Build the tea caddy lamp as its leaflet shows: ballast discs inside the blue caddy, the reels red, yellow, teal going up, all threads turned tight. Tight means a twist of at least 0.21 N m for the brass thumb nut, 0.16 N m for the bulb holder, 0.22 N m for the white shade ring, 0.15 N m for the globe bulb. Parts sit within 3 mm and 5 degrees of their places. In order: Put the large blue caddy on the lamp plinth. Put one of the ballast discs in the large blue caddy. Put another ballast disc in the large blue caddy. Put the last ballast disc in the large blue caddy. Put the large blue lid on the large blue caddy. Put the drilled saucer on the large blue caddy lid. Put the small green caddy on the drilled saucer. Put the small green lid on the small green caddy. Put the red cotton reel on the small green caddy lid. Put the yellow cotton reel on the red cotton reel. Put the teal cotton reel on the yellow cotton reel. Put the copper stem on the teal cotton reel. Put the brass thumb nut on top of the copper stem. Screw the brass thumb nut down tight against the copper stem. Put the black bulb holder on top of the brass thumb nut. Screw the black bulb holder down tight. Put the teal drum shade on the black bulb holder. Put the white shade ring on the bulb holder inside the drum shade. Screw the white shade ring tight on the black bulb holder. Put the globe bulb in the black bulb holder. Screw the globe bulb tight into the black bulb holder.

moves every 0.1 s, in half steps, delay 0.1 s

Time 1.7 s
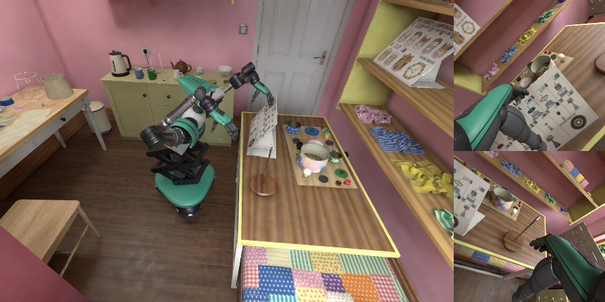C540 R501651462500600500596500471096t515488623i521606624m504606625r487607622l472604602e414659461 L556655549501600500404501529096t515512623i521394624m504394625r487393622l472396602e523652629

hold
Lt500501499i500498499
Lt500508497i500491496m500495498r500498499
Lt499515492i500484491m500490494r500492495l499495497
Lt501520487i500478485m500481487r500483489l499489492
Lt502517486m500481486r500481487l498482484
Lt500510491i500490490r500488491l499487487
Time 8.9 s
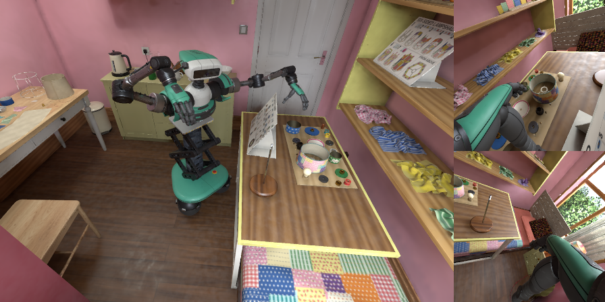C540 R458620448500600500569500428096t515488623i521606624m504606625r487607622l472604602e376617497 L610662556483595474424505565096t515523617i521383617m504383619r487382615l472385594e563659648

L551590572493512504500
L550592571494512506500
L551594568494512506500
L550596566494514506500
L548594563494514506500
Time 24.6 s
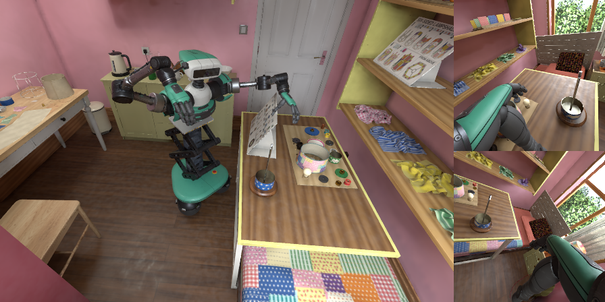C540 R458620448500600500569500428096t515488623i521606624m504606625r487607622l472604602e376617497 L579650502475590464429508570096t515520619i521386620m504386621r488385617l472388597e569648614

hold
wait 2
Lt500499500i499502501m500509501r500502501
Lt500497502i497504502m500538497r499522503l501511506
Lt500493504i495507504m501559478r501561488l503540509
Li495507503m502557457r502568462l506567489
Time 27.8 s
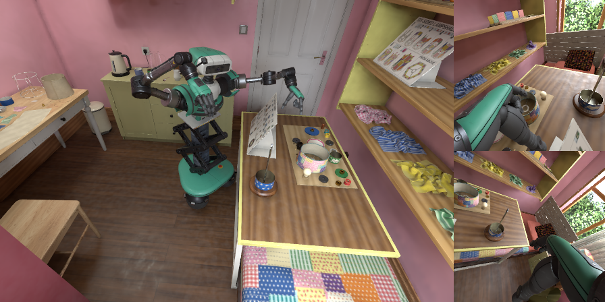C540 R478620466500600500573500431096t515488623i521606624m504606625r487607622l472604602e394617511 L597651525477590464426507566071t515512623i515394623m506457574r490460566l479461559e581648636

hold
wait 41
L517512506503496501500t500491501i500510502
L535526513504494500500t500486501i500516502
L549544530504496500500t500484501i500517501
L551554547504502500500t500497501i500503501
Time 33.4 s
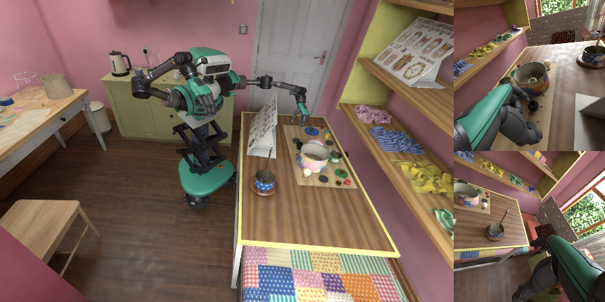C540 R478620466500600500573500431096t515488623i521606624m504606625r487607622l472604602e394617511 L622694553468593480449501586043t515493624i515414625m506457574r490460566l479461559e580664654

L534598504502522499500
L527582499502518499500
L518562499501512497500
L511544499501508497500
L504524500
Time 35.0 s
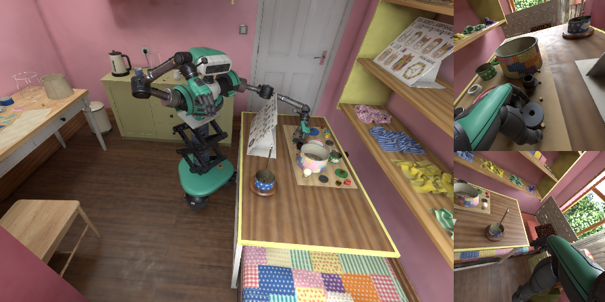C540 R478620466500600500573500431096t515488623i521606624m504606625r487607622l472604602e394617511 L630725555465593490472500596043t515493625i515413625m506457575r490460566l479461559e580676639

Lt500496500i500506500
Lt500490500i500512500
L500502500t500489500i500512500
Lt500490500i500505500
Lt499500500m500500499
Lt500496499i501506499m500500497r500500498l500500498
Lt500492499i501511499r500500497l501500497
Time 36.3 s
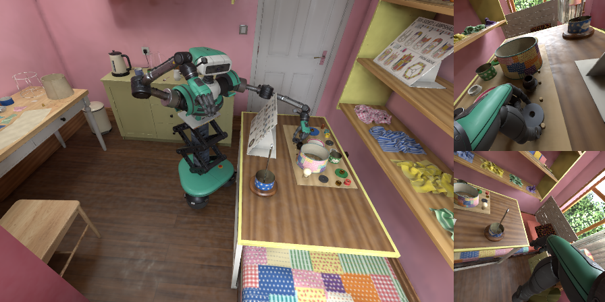C540 R478620466500600500573500431096t515488623i521606624m504606625r487607622l472604602e394617511 L630725555466593490472500596032t516487625i516423626m506456569r490460561l479460555e580676639

Lt500488498m500500497r500499497l500499498
hold
Lm500500497l500499498
Lt500488499m500499498r499499499
hold
L498490501
L498466501m500499499r500499499l500499500e503480510
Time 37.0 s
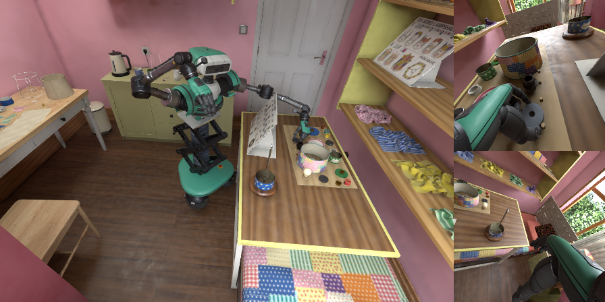C540 R478620466500600500573500431096t515488623i521606624m504606625r487607622l472604602e394617511 L630725555466593490472500596032t516486624i516423626m506456563r490459557l478459551e580676639

L491432500500496500500
L481404499500492500500
L465388499500488500500
L451382497500484500500
L439382497500478500500
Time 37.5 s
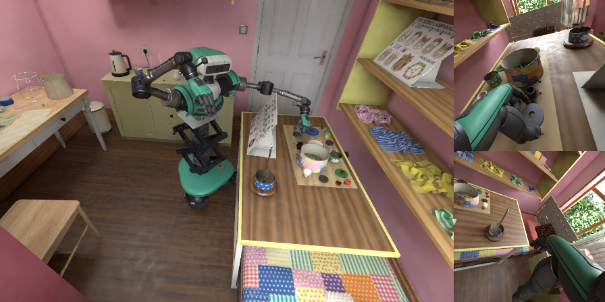C540 R478620466500600500573500431096t515488623i521606624m504606625r487607622l472604602e394617511 L627709554466593488467500594033t515486624i516423626m506455562r490458556l478458551e581669646

L432384496500476500500t502488499r500499499e494458551
L432392496498476501500e494460540
L437408498499478503500e495466528
L449428498501482502500
L462446498501486502500
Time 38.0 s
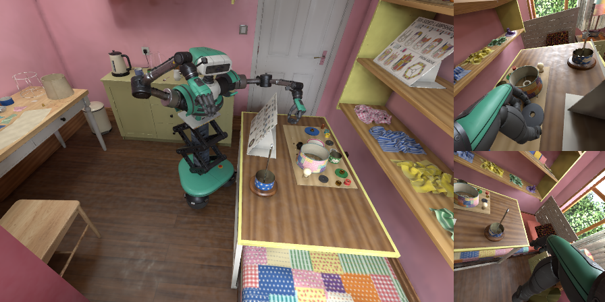C540 R478620466500600500573500431096t515488623i521606624m504606625r487607622l472604602e394617511 L611682553470593481449501586033t516487625i516423626m506455562r490457556l478458551e579660658

L476464497
L488482500501496502500
hold
L500500500500500500500
hold
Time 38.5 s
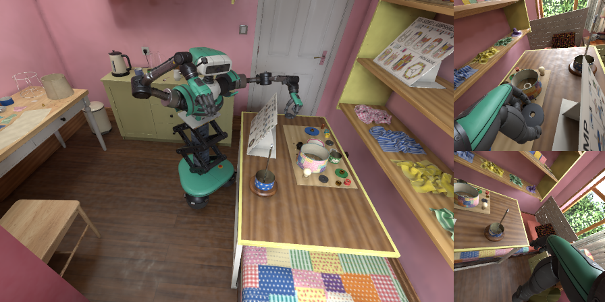C540 R478620466500600500573500431096t515488623i521606624m504606625r487607622l472604602e394617511 L606674553470593480443500582033t516487625i516423626m506455562r490457556l478458551e579658659

hold
hold
B502497502
B505490504
B509482508
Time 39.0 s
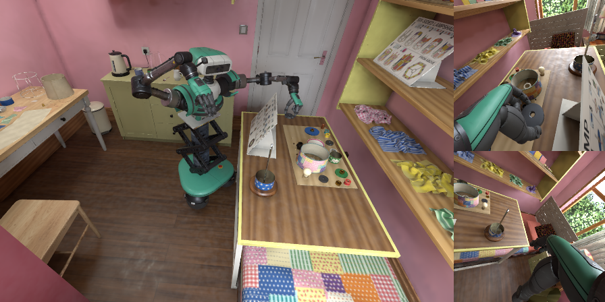C540 R478620466500600500573500431096t515488623i521606624m504606625r487607622l472604602e394617511 L606674553470593480443500582033t516487625i516423626m506455562r490457556l478458551e579658659

B512475511
B516468515
B519460517
B523454521
B526449523
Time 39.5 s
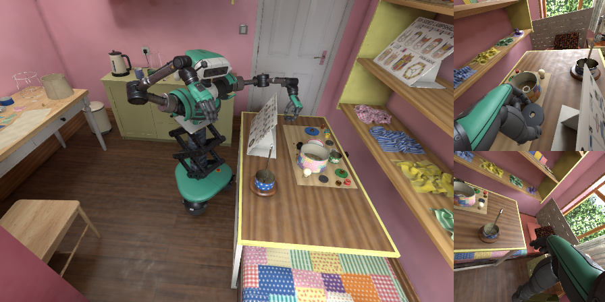C540 R480620451500600500576500435096t515488623i521606624m504606625r487607622l472604602e394617494 L604674544471593478439500580033t516487625i516423626m506455562r490457556l478458551e573658649

B529444525
L501498497 B530440527
B532437529
B534434530
B536431531
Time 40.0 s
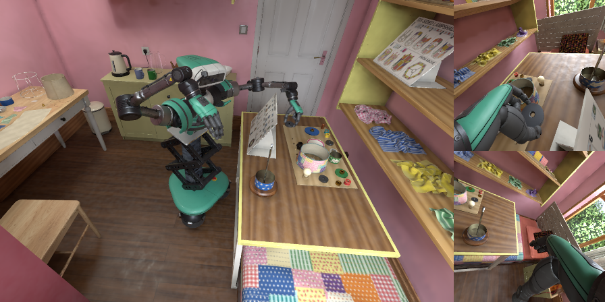C540 R486620422500600500582500442096t515488623i521606624m504606625r487607622l472604602e397617458 L601674526473593476432500574033t516487625i516423626m506455562r490457556l478458551e561658629

B536431532
B536431531
B535432531
B534433530
B532436529
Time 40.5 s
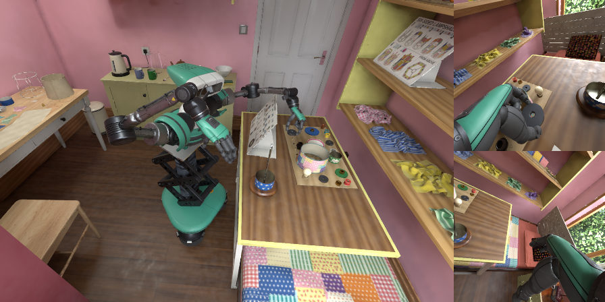C540 R497620388500600500587500451096t515488623i521606624m504606625r487607622l472604602e404617415 L600674504476593473425500566033t516487625i516423626m506455562r490457556l478458551e549658603

B531439527
B529443526
B527448524
B523454521
B520460518
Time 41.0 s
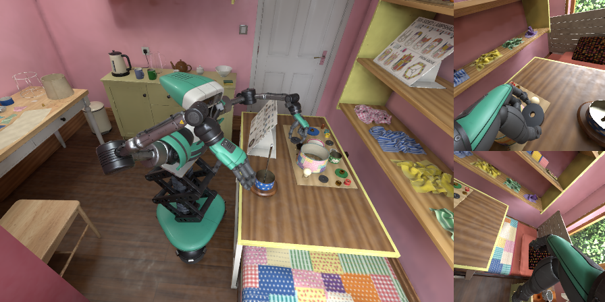C540 R509620361500600500591500459096t515488623i521606624m504606625r487607622l472604602e414617379 L600674486479593471419500559033t516487625i516423626m506455562r490457556l478458551e540658579

B516466515
B513473512
B509481508
B506489505
hold
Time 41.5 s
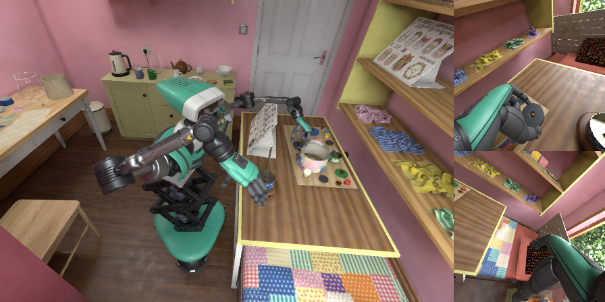C540 R515620349500600500593500463096t515488623i521606624m504606625r487607622l472604602e420617360 L601674477480593471417500555033t516487625i516423626m506455562r490457556l478458551e537658566

hold
hold
hold
hold
hold
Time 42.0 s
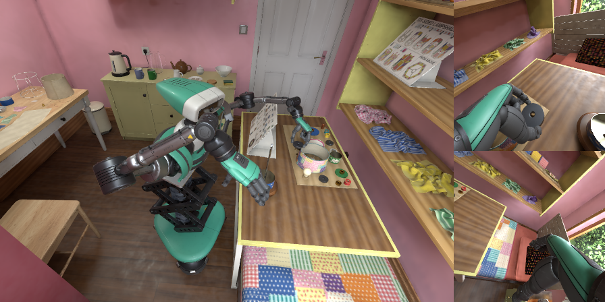C540 R516620349500600500593500464096t515488623i521606624m504606625r487607622l472604602e421617359 L601674478480593470417500555033t516487625i516423626m506455562r490457556l478458551e537658565

hold
hold
L484486493500508500500
L469474481500518500500
L450460471500526500500
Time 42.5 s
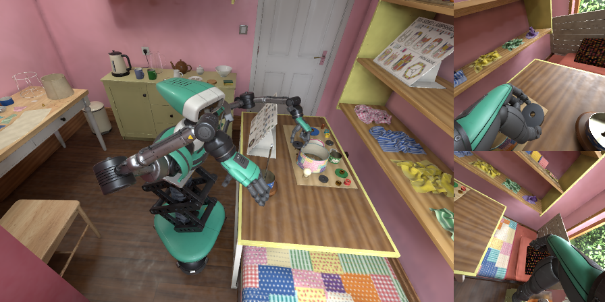C540 R516620349500600500593500464096t515488623i521606624m504606625r487607622l472604602e421617359 L600673477479593471418500558033t516486625i515423626m506455562r490457556l478458551e537658565

L439452463500528500500
L429444459500524500500
L423442456500518500500
L421440457500510500500
L424438457
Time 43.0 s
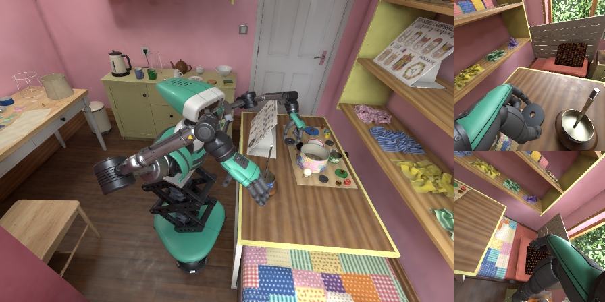C540 R516620349500600500593500464096t515488623i521606624m504606625r487607622l472604602e421617359 L583661467474594476431500572033t516486625i515423626m506455562r490457556l478458551e539655562

L433440461498504501500e507472484
L446448468498506501500
L460462477500508500500
L470474482500508500500
L483486489
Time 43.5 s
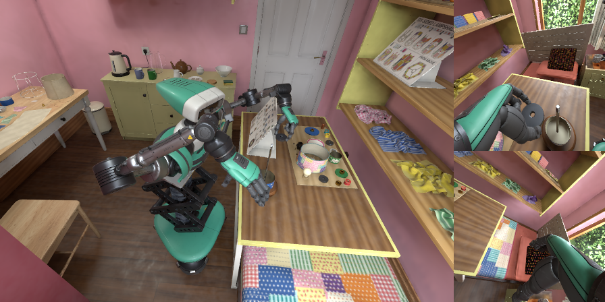C540 R516620349500600500593500464096t515488623i521606624m504606625r487607622l472604602e421617359 L569649459474594477435500576033t516486625i515423626m506455562r490457556l478458551e542649558

hold
L500498500500502500500
hold
hold
hold
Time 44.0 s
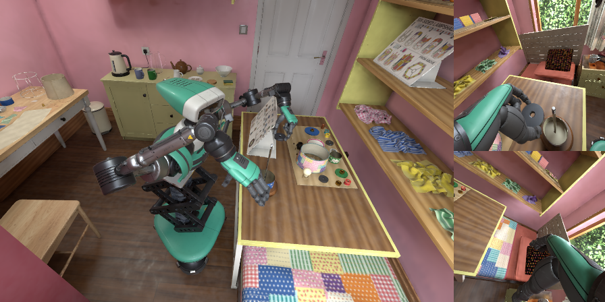C540 R516620349500600500593500464096t515488623i521606624m504606625r487607622l472604602e421617359 L568648458473594477436500577033t516486625i515423626m506455562r490457556l478458551e542649556

L489498492
L476498481
L461500467
L453502460
L457506464
L470506475
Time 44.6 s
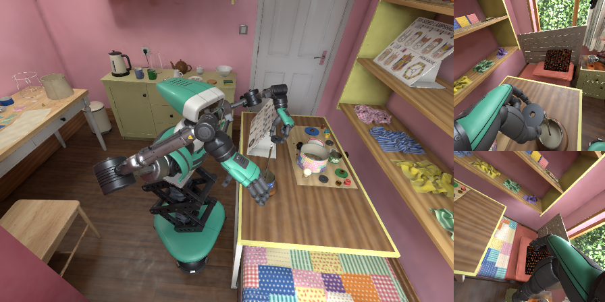C540 R516620349500600500593500464096t515488623i521606624m504606625r487607622l472604602e421617359 L561648452473594477436500577033t516486625i515423626m506455562r490457556l478458551e544648554

L487504489
hold
hold
hold
L498500501
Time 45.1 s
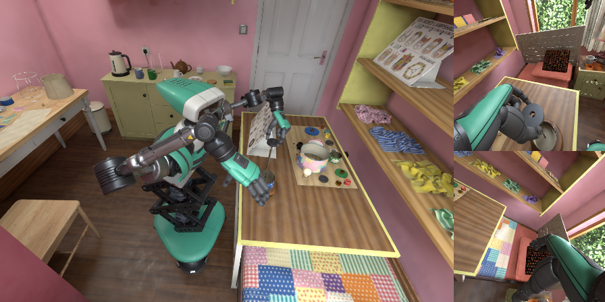C540 R516620349500600500593500464096t515488623i521606624m504606625r487607622l472604602e421617359 L558649449473594477436500577033t516486625i515423626m506455562r490457556l478458551e544648552

L498504501
L498508501
L500510500
L501510502
L501508502
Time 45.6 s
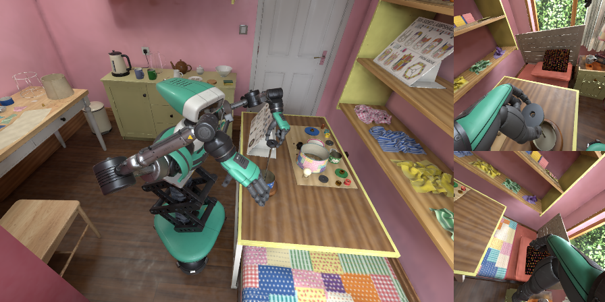C540 R516620349500600500593500464096t515488623i521606624m504606625r487607622l472604602e421617359 L558651449473593477436500577033t516486625i515423626m506455562r490457556l478458551e544649553

hold
hold
hold
L500502500
L500522500
L498546501
